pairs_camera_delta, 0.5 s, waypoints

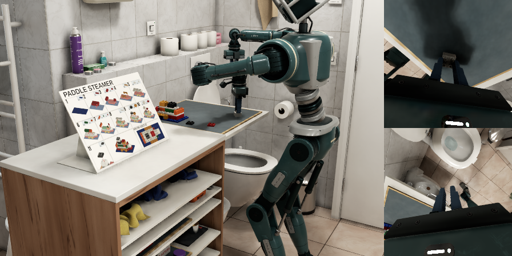R 238 -322 2595, 1 95 30, 96 -9 26, 12. L 226 -89 2247, 0 95 30, -13 -30 94, 25. Base. Camera 1506, 0 -95 -30

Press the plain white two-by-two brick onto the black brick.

R: position x=+0 y=+0 z=+0 rotation rx=+0.0 ry=-0.1 rz=+0.3 | L: position x=-34 y=-80 z=-30 rotation rx=+0.2 ry=+7.4 rz=+2.3 grip=-25 | base forward=+0 left=+0 turn_left=+0.0
